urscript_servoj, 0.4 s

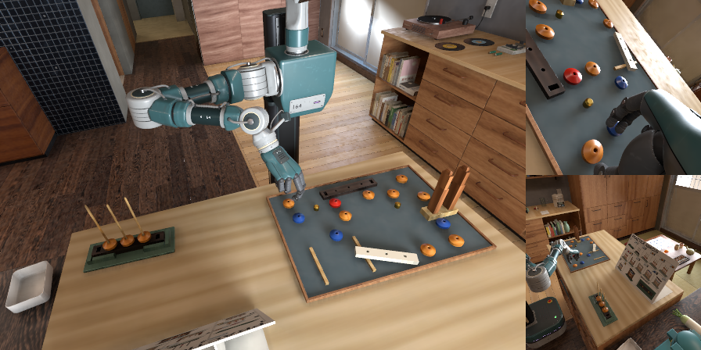R joints 104 80 -104 141 67 -58 42, 401 -170 870, 1 1 -100, 90 44 1, 46, tips 15 16 124, 23 77 126, 6 77 126, -9 40 66, -21 39 59. Torso joints 563. Base. Camera 980 -398 1444, -74 20 -64, 30 95 -6
servoj([1.8124, 1.3974, -1.8196, 2.4621, 1.1654, -1.0103, 0.7365])
rq_move(133)
set_thumb([0.015, 0.016, 0.124])
set_index([0.023, 0.077, 0.126])
set_middle([0.006, 0.077, 0.126])
set_ring([-0.009, 0.040, 0.066])
set_little([-0.021, 0.039, 0.059])
set_torso([0.563])
set_base([0.000, 0.000, 0.0000])

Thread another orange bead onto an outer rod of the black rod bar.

servoj([1.7678, 1.3989, -1.8413, 2.4599, 1.0999, -0.9760, 0.7540])
rq_move(132)
set_index([0.023, 0.078, 0.126])
set_middle([0.006, 0.078, 0.125])
set_ring([-0.009, 0.040, 0.065])
set_base([0.000, 0.000, 0.0001])
